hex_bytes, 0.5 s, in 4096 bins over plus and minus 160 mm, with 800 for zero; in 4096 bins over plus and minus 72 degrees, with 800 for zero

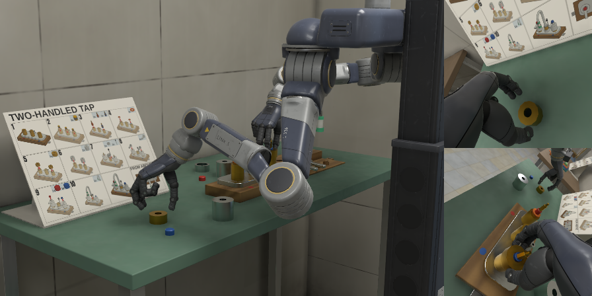R 147 383 1798, 1 100 0, -55 0 -83, 38, tips 15 20 124, 24 73 125, 6 73 125, -10 42 57, -22 41 51. L -159 441 1434, 0 100 0, 98 0 -18, 59, tips 15 -10 124, 24 -83 125, 7 -84 125, -10 -40 66, -21 -39 59. Base. Camera 487, 0 20 98, 100 0 0

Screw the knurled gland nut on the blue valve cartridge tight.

80C7FF8027FE808C5AC29800800800800800800800800800800800800800800800800800800800800800640800800800800800800800800800800800800800800800800800800
